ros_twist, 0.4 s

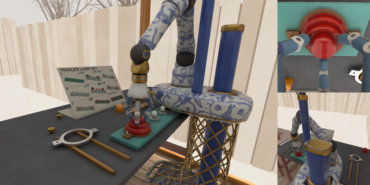R 93 450 78, 1 -2 -100, 50 86 -1, 56, tips 0 -36 146, 31 18 146, -31 18 146. Base. Camera -212 921 319, 53 -82 -23, -83 -55 3

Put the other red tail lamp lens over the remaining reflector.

twist: {linear: {x: 0.025, y: -0.025, z: 0.076}, angular: {x: 0.00, y: 0.00, z: 0.00}}
gripper: {position: 0.061}
thumb: {thumb_x: 0.000, thumb_y: -0.007, thumb_z: 0.000}
index: {index_x: 0.005, index_y: 0.002, index_z: 0.000}
middle: {middle_x: -0.006, middle_y: 0.006, middle_z: 0.000}
cmd_vel: {linear: {x: 0.000, y: 0.000}, angular: {z: 0.000}}
